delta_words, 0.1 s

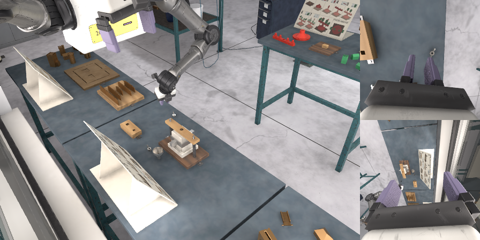R -125 262 657, 13 99 0, -71 9 -70, 94. L -136 877 1312, -19 90 38, 90 0 44, 24. Base. Camera 1016, -4 61 79, 100 6 0

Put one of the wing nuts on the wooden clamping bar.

L right 17 down 14 away 16 tipnear 7 cw 4 tipright 3 B500500500
